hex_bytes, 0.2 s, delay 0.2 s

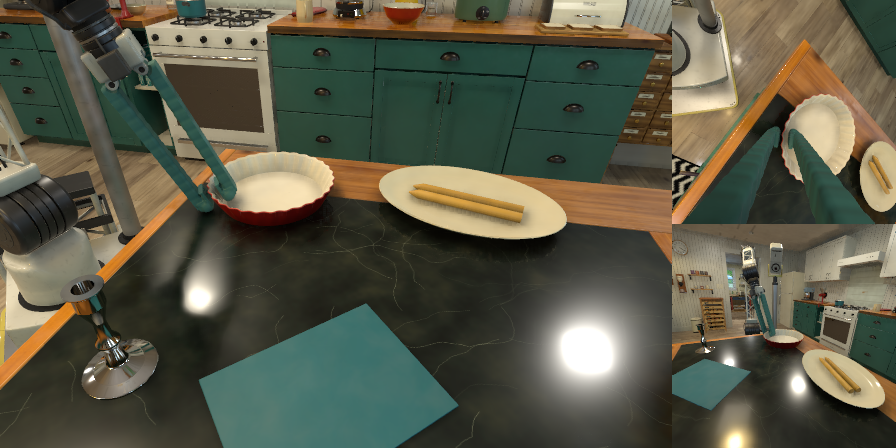R -243 413 704, 35 93 11, 89 -37 28, 21. Camera 447, 0 57 82, 100 0 0

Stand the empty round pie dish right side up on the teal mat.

7FE7FB7FF80F7FF7FFFF6
